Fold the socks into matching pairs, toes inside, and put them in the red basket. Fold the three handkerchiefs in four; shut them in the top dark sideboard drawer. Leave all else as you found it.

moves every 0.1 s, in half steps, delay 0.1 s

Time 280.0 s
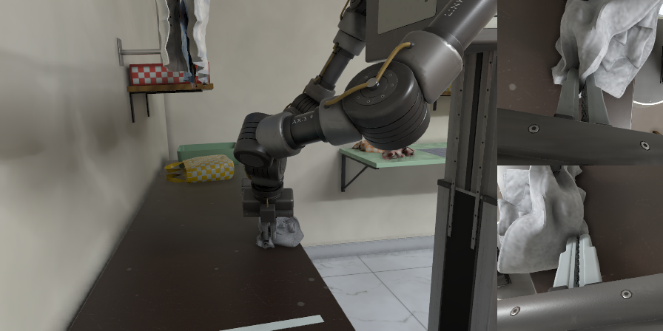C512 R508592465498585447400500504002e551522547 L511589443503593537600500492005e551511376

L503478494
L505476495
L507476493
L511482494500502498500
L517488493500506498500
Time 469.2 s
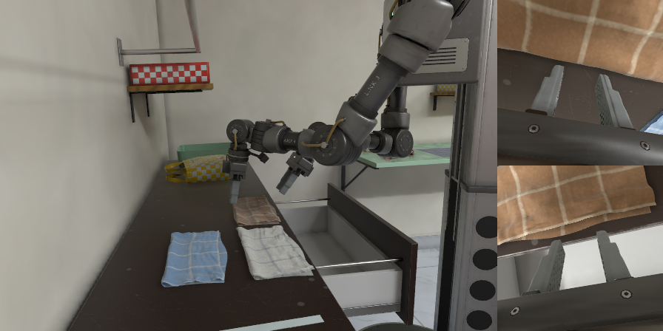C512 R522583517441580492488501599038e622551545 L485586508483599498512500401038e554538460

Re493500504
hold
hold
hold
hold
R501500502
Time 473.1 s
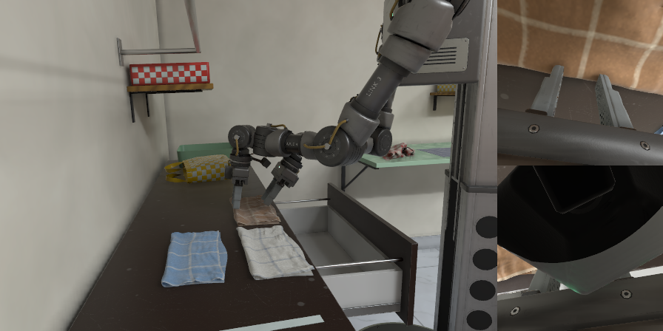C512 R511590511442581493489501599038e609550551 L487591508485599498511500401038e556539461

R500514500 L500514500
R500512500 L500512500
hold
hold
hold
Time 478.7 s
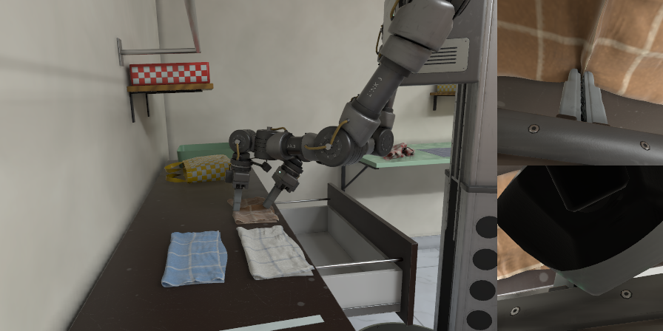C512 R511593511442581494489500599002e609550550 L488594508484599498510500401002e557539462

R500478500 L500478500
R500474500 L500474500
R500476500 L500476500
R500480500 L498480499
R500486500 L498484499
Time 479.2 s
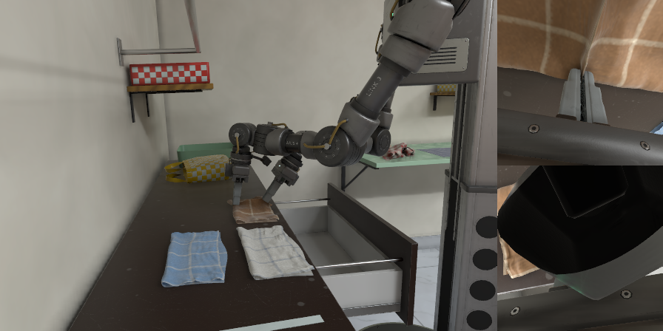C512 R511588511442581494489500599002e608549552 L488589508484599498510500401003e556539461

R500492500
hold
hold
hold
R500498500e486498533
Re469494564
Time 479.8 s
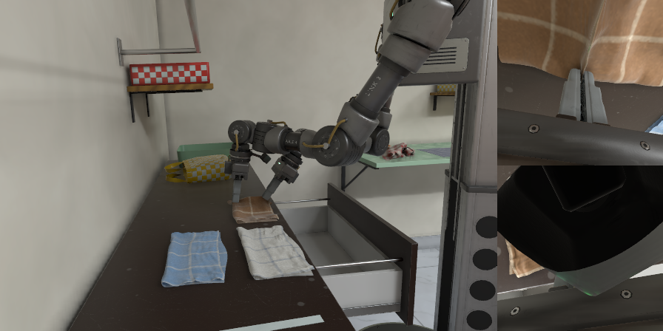C512 R511586511442581494489500599002e607549552 L487587508484599498510500401003e555539460

R501500502e459490579
Re461486570 L501500502
Re461482564
Re459478558
Re459476550
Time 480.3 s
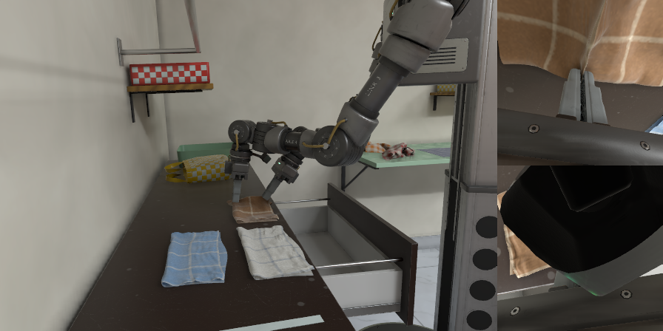C512 R510586511441581494490500599002e594545571 L487587508484599498510500401003e555539460

Re460474544
Re458472536
Re455468533
Re451466527
Re450462523
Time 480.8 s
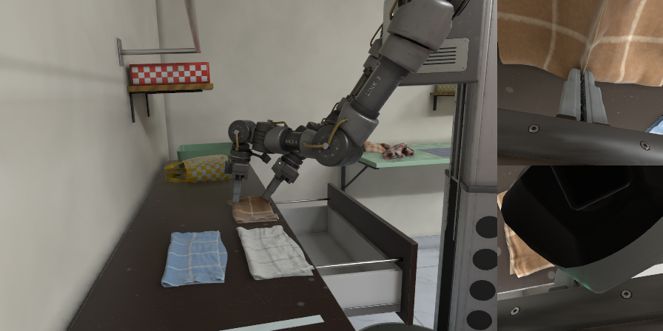C512 R511586511441581494489500599002e582537581 L487587508484599498510500401003e555539460

Re449460518
Re445456512
Re442452507
R501500498e438446502
Re437440496
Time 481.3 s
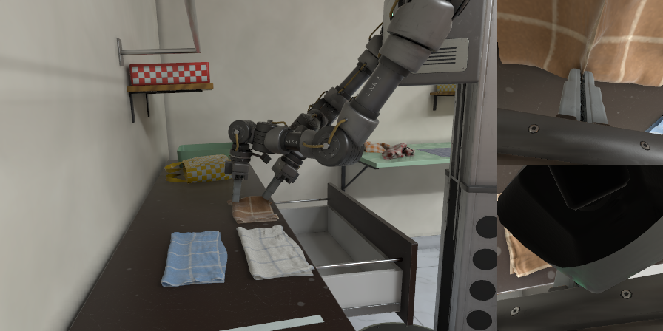C512 R511586511441581494489500599002e568525584 L487587508484599498510500401003e555539460

R502500499499500498500e435434490
R500496500e449444488 L500494500
R500486500e476472494 L500484500502498499500
R500472500499500498500e496494499 L500470500
R502460499499498498500e502504501 L500456500500498500500
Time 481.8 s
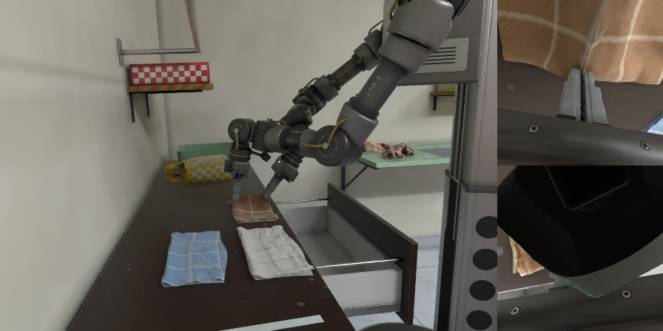C512 R510584511442581493489500599002e558514582 L487585508485599499511500401003e555538460

R501452502e504506499 L500448500
R501450502501498498500e505508495 L499446498500498500500
R501450502501496498500e502504493 L499446498500494500500
R501448502501490498500e491488496 L499446498499488498500
R502448508501484496500e480472509 L503446497499482498500
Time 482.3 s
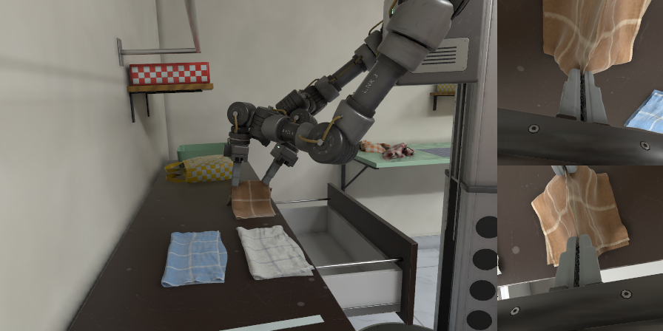C512 R511572511443582492486500599002e559515582 L487572508484599498514500401003e552537459

R500446515501478496500e474456526 L503446497499478498500
R499458521505474495500e473446538 L503456497501474498500
R498474525507472494500e482448542 L504474501506472498500
R499490527509472496500e492462539 L505490505508472500500
R497496530512474497500 L508498506510474499500
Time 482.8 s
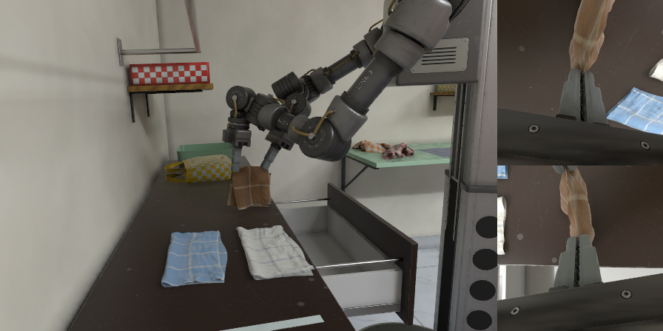C512 R510562516449584484466498594002e554505588 L488562508487599498534502406002e546534458

R497498530512474499500 L509498510513474501500
R498498532512474499500 L507498513513474501500
R497498534513474501500 L508500516513474501500
R497498536513474501500 L509500518511472501500
R498500538514474498500 L509500520511472501500
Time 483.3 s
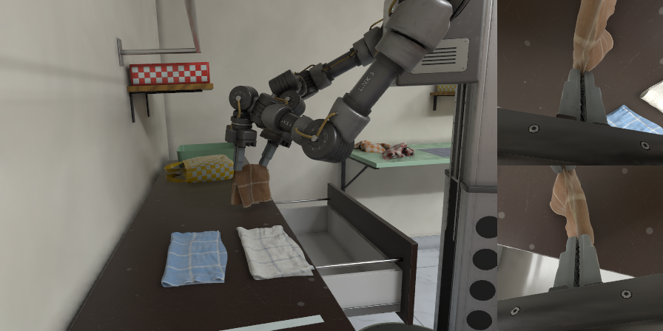C512 R510562524453586481444488582002e554499598 L491562511486599505556512418002e549535459

R498500538514472498500 L509498520513474501500
R496500538515474500500 L511498520513474501500
R495500536513474501500 L512498522513474501500
R495500536513474501500 L512500522513474501500
R497500536512474499500 L514500523513474501500
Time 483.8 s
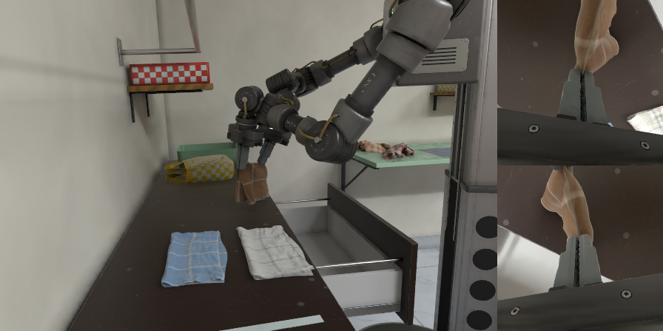C512 R509562533457589481428480567002e556496604 L493562516483598511571520433002e551536460

R498500538513474501500 L514500523511474503500
R497500536513474503500 L516498523511474503500
R499500537512474505500 L519500524512474505500
R501500537512474507500 L524500527512474507500
R504500540511474510500 L527500530513474509500
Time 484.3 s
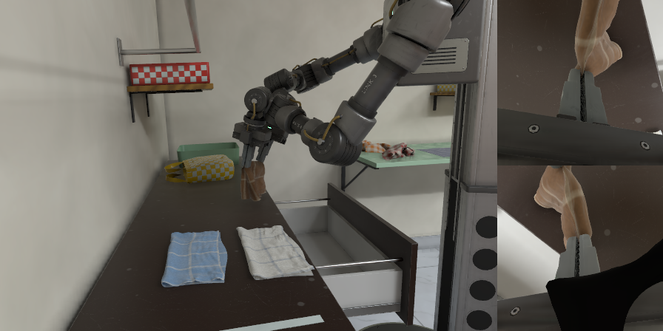C512 R508562542460590481416472547002e558492611 L497562522477596517584528453002e554538461

R509500541511476510500 L529500532513476509500
R511502541510474508500 L533502531512476507500
R513502540512474507500 L535502532512474507500
R514504538512474507500 L537502532512474507500
R515504535511474510500 L539502531512474507500
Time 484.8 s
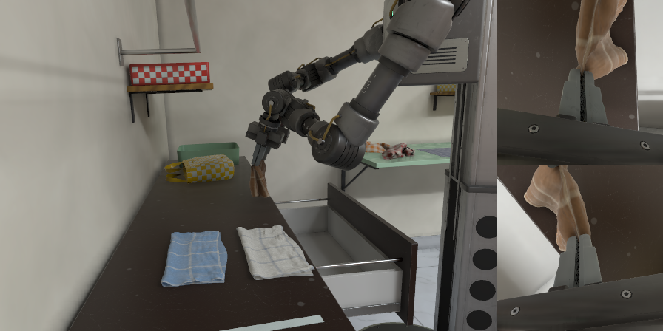C512 R510562552458588481411462524002e565491620 L505562530466592520589538476002e555539458

R516504531510474508500 L538504527512476507500
R520504528510474508500 L540506525512476507500
R521506524510478506500 L539506521510478506500
R523510519507484504500 L539510515507482502500
R524516514504486501500 L538516513504486501500
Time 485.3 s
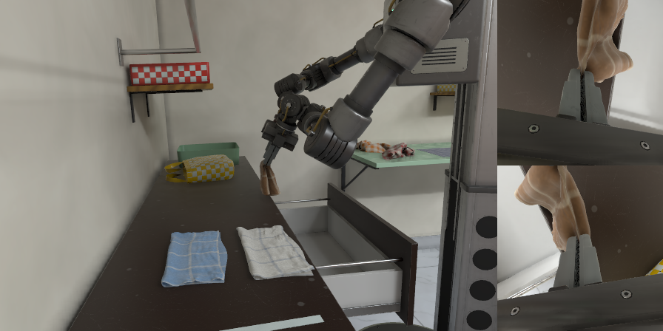C512 R515564559456587479410455501002e572490628 L515564537456587521589545498002e549536457

R529524515504488499500 L541524514504488499500
R533530514504490499500 L543528514503490497500
R537536513504490499500 L544534511501490498500
R532534510502490499500 L539532508502490499500
R527528507502492499500 L531526506502492499500
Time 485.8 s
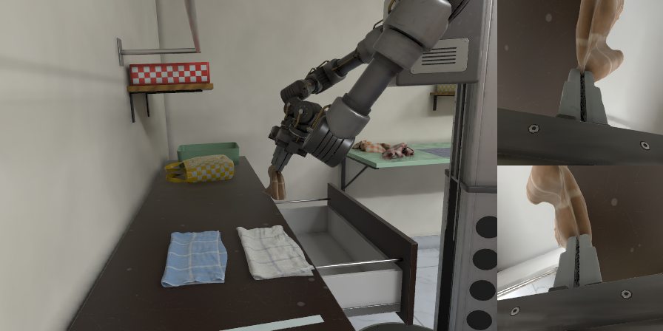C512 R523571562459588477411456491002e579493632 L525570540455587519589545508002e549535459

R518518504 L519518503
L511510501
R502502499 L504502499
hold
hold
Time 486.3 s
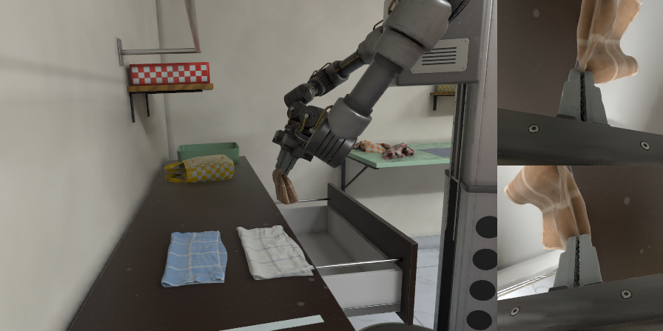C512 R526574563460588477411456488002e582495633 L528574541455587519589544511002e551536461

hold
hold
hold
hold
hold
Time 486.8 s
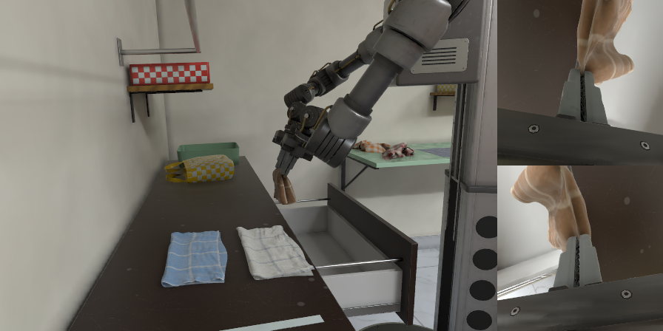C512 R526574563460588477411456488002e582495633 L528574541455587519589544511002e551536461

hold
hold
hold
hold
hold
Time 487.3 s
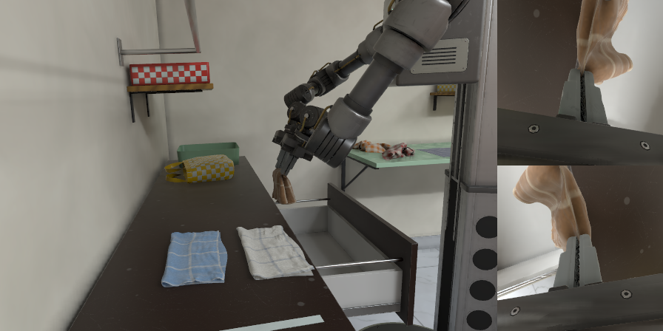C512 R526574563460588477411456488002e582495633 L528574541455587519589544511002e551536461

hold
hold
hold
hold
hold
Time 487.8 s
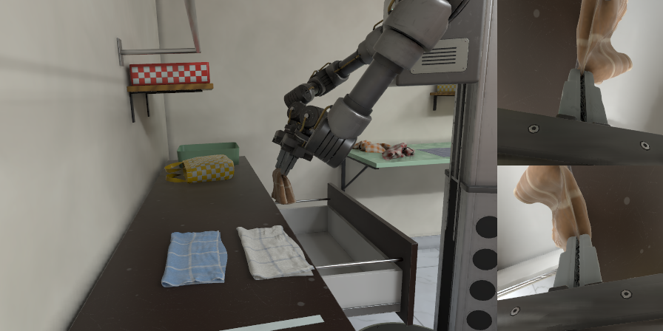C512 R526574563460588477411456488002e582495633 L528574541455587519589544511002e551536461

hold
R501502489 L503502487
R504506476 L506506474499498498500
R510510458501500498500 L509510456e481498466
R513512447 L512512445501500498500e478496456
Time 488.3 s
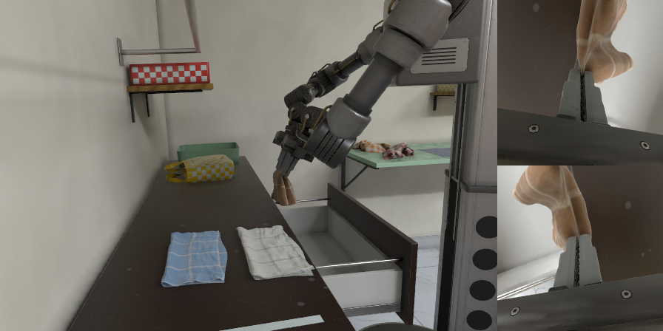C512 R526575559460589477411457488002e580497631 L529575536455587518589543511002e549536457

R515514440501500498500 L515514438e476496448
R516516442 L515516438499500498500
R516518444501500498500 L517516440
R518518444 L518518442499498496500
R517518446 L518518442
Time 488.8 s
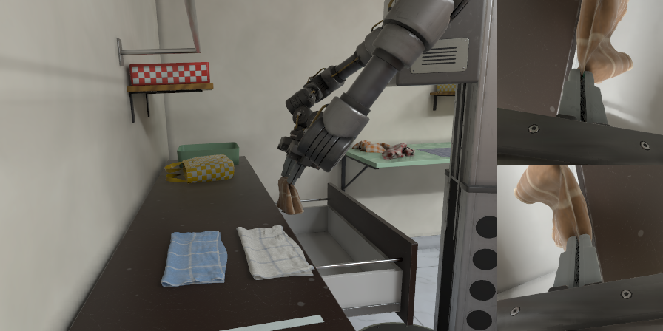C512 R530579544462589477410458488002e573503621 L533578522456588519590542512002e544535444

R519520445501500498500 L520520441
R519520445 L520520441499500498500
R519520445501500498500e477522452 L520522443
R522522443501500498500e476522448 L522522441501500496500
R522522441501500496500 L523522436
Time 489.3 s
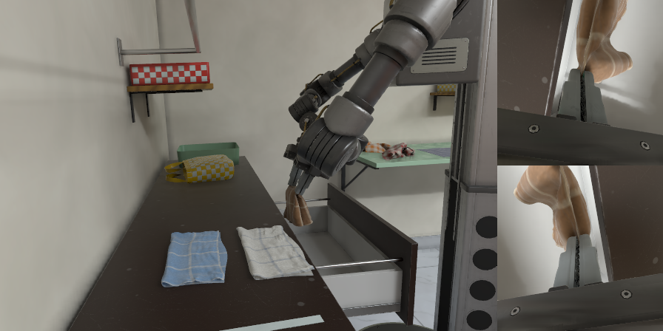C512 R535584530463590477409460488002e568510609 L538584507458589519591540512002e543534431

R523524438 L524524434499500496500
R523524436501500496500 L524524434499500496500
R525528440 L526526435
R526528441501500496500 L527528437501500496500
R529530447 L527530443
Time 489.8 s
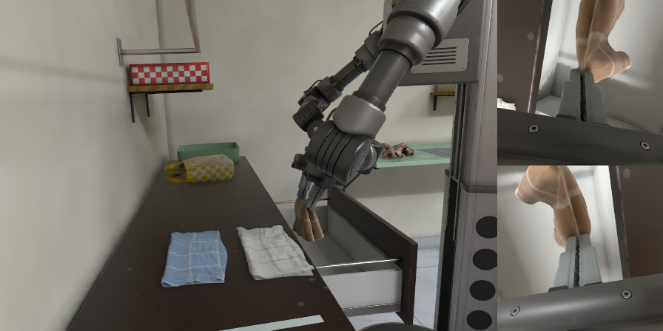C512 R541590514467591477408463488002e565517595 L544590492461590519592537512002e547535415

R529530453501500498500 L529532451501500496500
R528532466503502497500 L526532464
R527534476501500496500 L530536473499500496500
R534540487496498493500e514514498 L529540484492498494500
R538544494489496490500 L537544490485494490500
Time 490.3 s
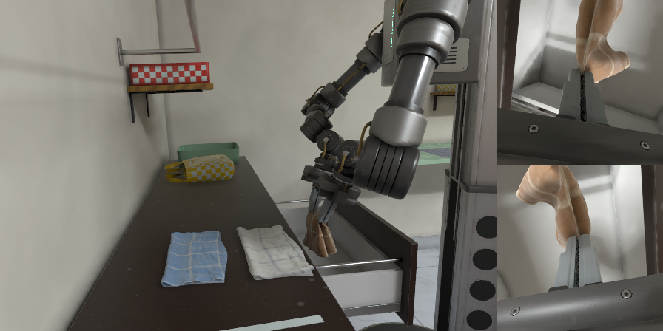C512 R549598505470593477407467487002e568523587 L552598483465592518594533512002e566541403

R543548499484496488500 L542546495480494489500
R546552500482494486500 L543550497478494487500
R541550500482494488500 L543548499478492485500
R537546499480494489500 L539546498478492487500
R532542502480494489500 L532542498476494488500
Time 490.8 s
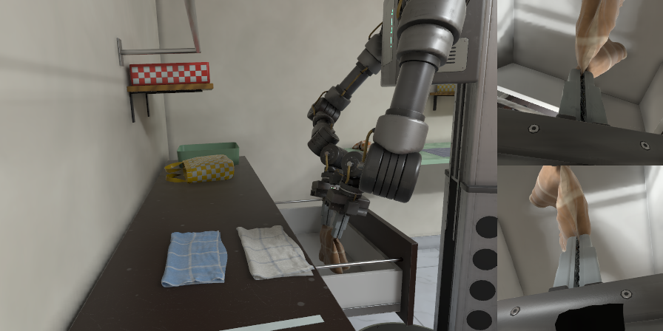C512 R559610505481591463404475488002e575528593 L562610482474597500596525513002e569545413

R526538504479494491500 L525538502476494488500
R516530506481496492500 L518530504479494491500
R510520506486496493500 L510520506484496494500
R505510503 L505510503
hold
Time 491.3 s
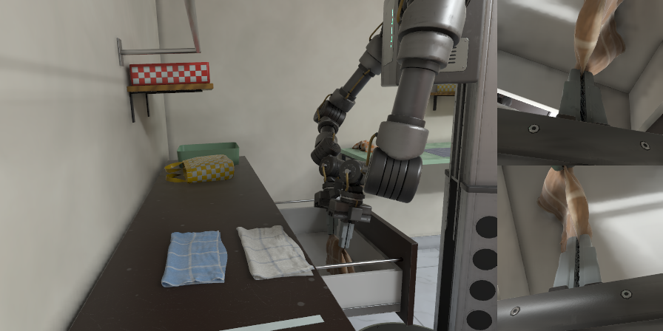C512 R563617506488586451403479487002e581530597 L566617483481597483597521512002e574549423

hold
hold
hold
hold
hold
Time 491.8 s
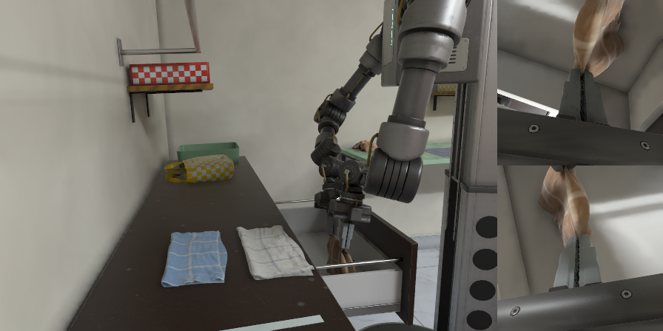C512 R563617506488586451403479487002e581530597 L566617483481597484597521512002e574549422

hold
hold
hold
hold
hold
hold
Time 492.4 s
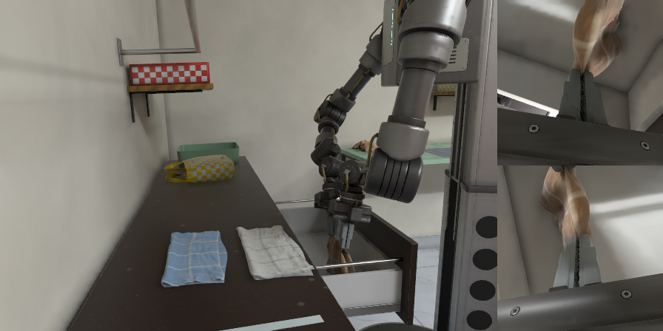C512 R563617505488586451403479487002e581530597 L566617483481597484597521512002e574549422

hold
R496506501 L496506499
R494512500 L492512500
R487520499 L489518499
R485522498 L485522500
R481524499 L481526499
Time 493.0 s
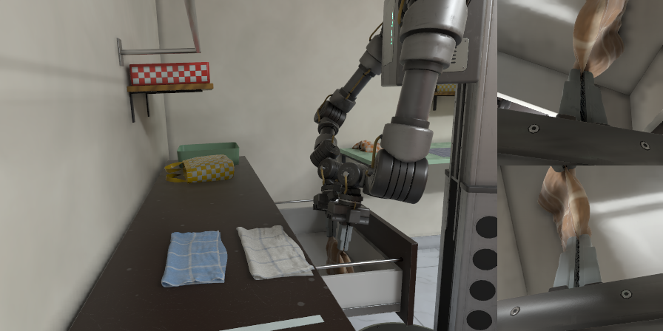C512 R562619505488586451403479487002e581530596 L564619483482597484597521513002e577549423

R481524497 L479524497500500500500
R479524497499500498500e488502478 L479524497
R479524497e486500479 L477522498
R477522498 L476524496e537506515
R476522496 L474522496500500500500
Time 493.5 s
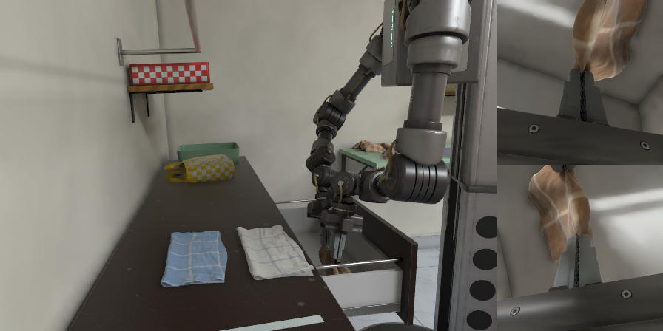C512 R556626505489586451403480487002e578531590 L558626482482597484597520512002e588552425

R475522498 L478522495
R476522496 L476522496499500498500
R475522498 L476522496
R476522496501500498500 L477522498
R477522498 L477520498
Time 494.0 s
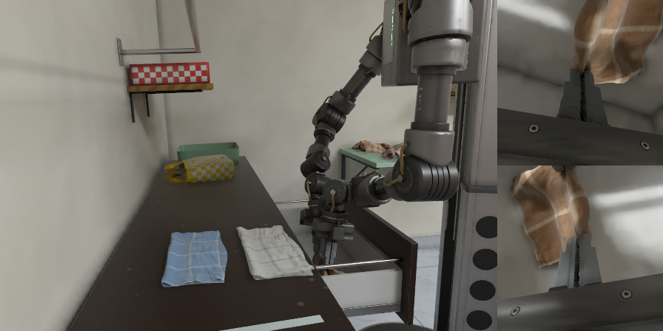C512 R550631504489586451403480487002e577532583 L553631481483597483597519512002e594552429

R478520495 L477522498502500499500
R477522498 L476522496
R476522496 L479522497
R477524498 L476522496
R477522498499500498500 L477522498
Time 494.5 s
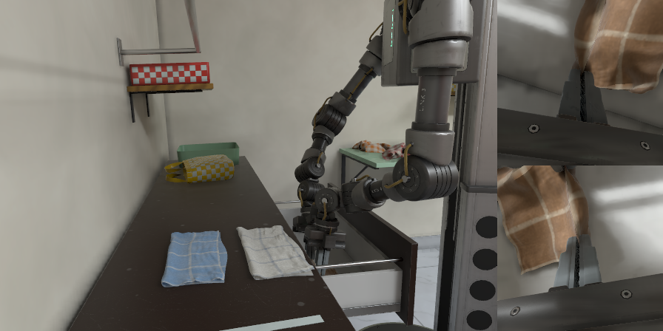C512 R545636503490587451403481487002e575533576 L547636480484597484597518512002e595553432

R477522498 L477522498499500498500
R477522498 L477522498
R478524495 L476522496
R479522497 L479520497
R481518497 L481518497
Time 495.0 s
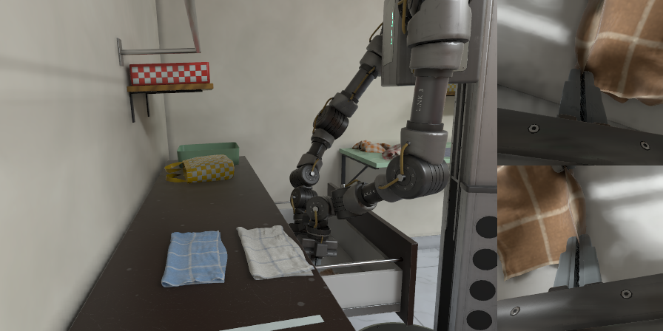C512 R538643502491587451403482487002e575534562 L541643480485597484598518512002e593553438

R485514498502502499500 L487514497
L494506500
R498502501
hold
hold
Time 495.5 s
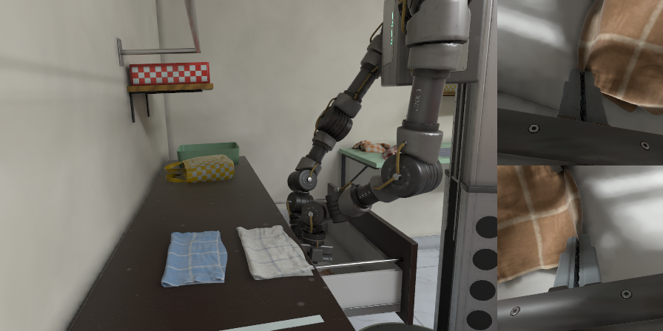C512 R536645502491587452402483487002e575534555 L539645479484597484598518512002e592552440

hold
R508492500 L506492500
R517482502 L515480500
R526468506 L526468504
R530456505498498501500 L530458505501500502500
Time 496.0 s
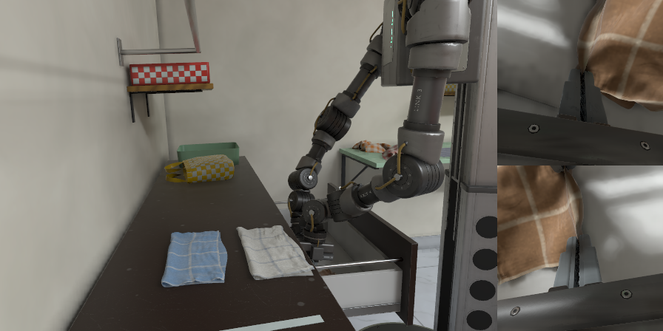C512 R537644502491587452402483487002e575534561 L540643479484597484598518512002e592553438

R530450505499498502500 L532452504
R530450503499500502500 L530450503501500502500
R526448504501502504500 L526450504503500503500
R524446504503502505500 L524448504506500507500
R524444506506500507500e495482551 L520444507508502508500
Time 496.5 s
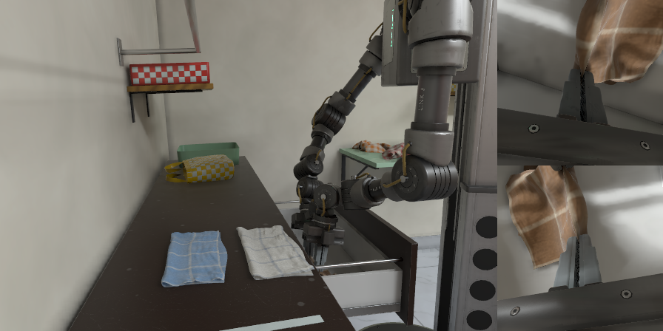C512 R545630503488587452403480488002e576531583 L548630481482597486597520513002e593552427

R522444507508500508500 L520444507508502508500
R514444507508502508500 L514446507508502506500
R508444506508502506500 L508446508508502508500
R498446509508502508500 L498446509510504508500
R490448509509504510500 L490446509511504510500
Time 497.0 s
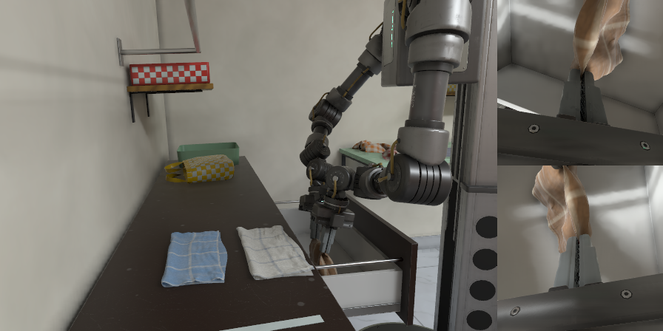C512 R549616505482589458404474487002e574527592 L552616482474596493596526512002e579549417

R480450511509504510500 L480448511511504510500
R471448516511504512500 L473448513511504512500
R467450517511504512500e473472507 L467450517511504510500
R463450518511504512500 L464450520511504512500e437476504
R464452520509502510500 L464450520509504510500e437474510
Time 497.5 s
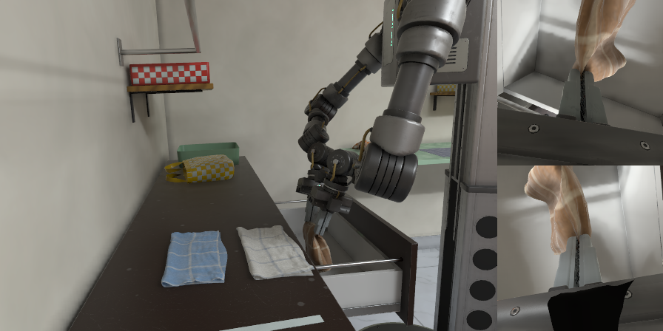C512 R543603509472590467407466488002e569521594 L546603486466594504593533512002e562543414

R462452520507502511500 L464452522509504510500e429468514
R466454521504502509500 L464454522504502509500e421462521
R464456522502502508500 L464454522501500510500e416456528
R462456522500500508500 L462454520498500509500e426454532
R464460522498500509500 L464458522498500509500
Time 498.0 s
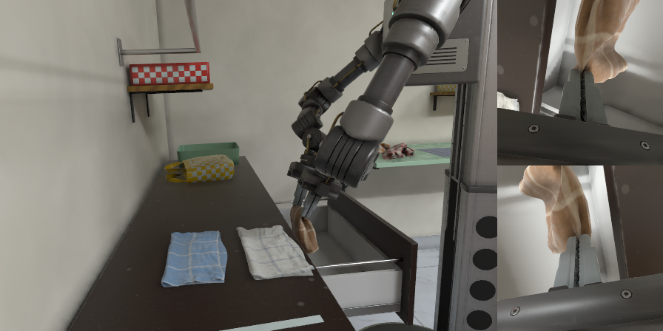C512 R534592514464589471409459488002e565514598 L536592491458590508590541512002e543533420

R470466520498500509500 L472468520500500506500
R477474516 L477474516500500506500
L487486507
R494496502501500502500
hold
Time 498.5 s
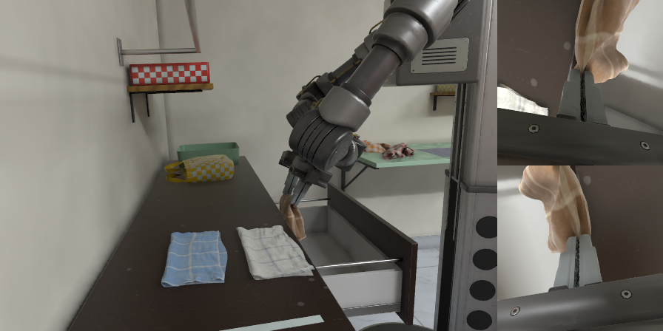C512 R528585518460587470411455488002e564511602 L531585495453588508588546511002e537529424

hold
hold
hold
hold
hold
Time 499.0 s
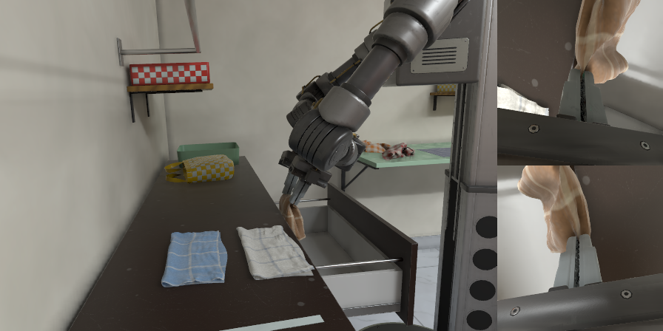C512 R528586517460586470412455488002e564511602 L531585495454588508588546511002e537529424

hold
hold
hold
hold
hold
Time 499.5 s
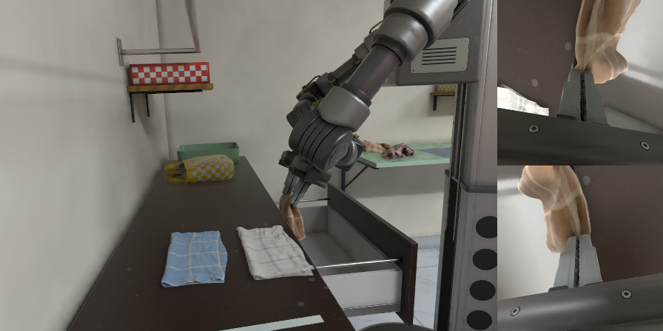C512 R528586517460586470412455488002e564511602 L531585495454588508588545511002e537529424

hold
hold
L500500500500500500521
hold
hold
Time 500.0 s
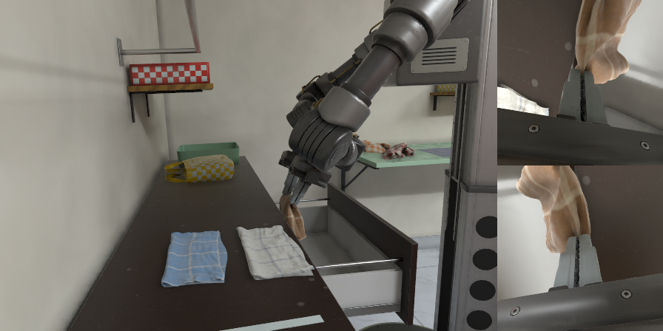C512 R528586517460586470412455488002e564511602 L531585495454588508588545511004e537529424

hold
hold
hold
hold
hold
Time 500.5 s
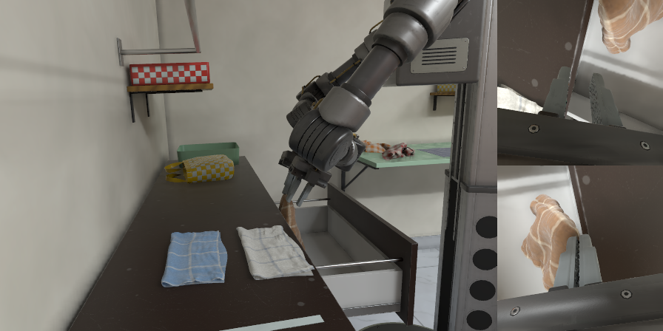C512 R528586517460587470412455488002e564511602 L531585495454588508588545511023e537529424

hold
hold
hold
hold
hold
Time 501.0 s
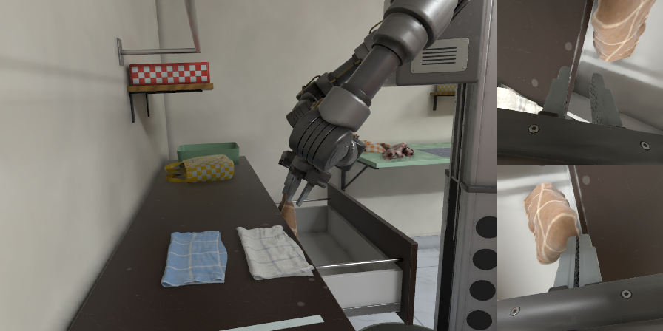C512 R528586517460587470412455488002e564511602 L531585495454588508588545511023e537529424

hold
hold
hold
hold
hold
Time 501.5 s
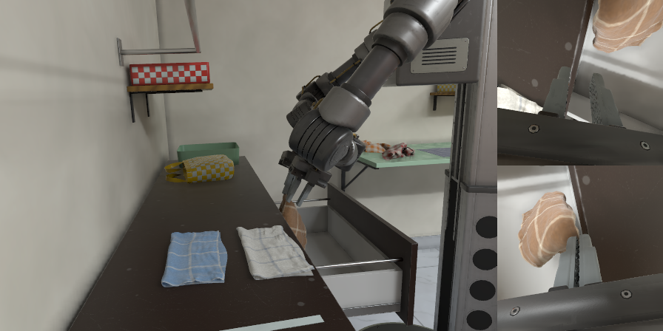C512 R528586517460587470412455488002e564511602 L531585495454588508588545511023e537529424

hold
hold
hold
hold
hold
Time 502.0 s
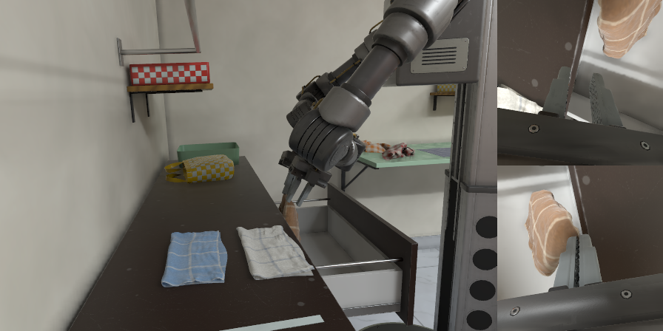C512 R528586517460587470412455488002e564511602 L531585495454588508588545511023e537529424

hold
hold
hold
hold
hold
